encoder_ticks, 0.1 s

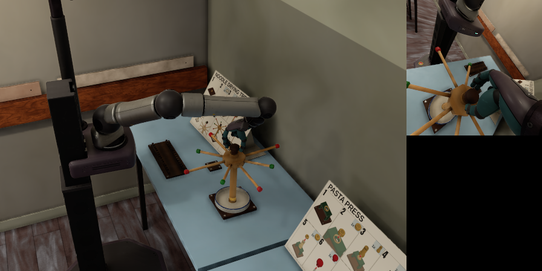R joints 51 62 56 56 -21 108 -133, 520 -198 1058, 0 1 -100, -62 78 1, 43, tips 15 18 124, 24 76 126, 6 76 126, -10 40 66, -21 39 60. Torso joints 740. Base. Camera -45 -1614 2115, 25 80 -55, 95 -30 0
2624,2758,2690,2685,1805,3273,540,43,15,18,124,24,76,126,6,76,126,-10,40,66,-21,39,60,740,0,0,2048

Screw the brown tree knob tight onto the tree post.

2622,2757,2688,2686,1804,3271,542,34,15,23,124,23,70,126,6,70,126,-10,40,66,-21,39,59,740,0,0,2048
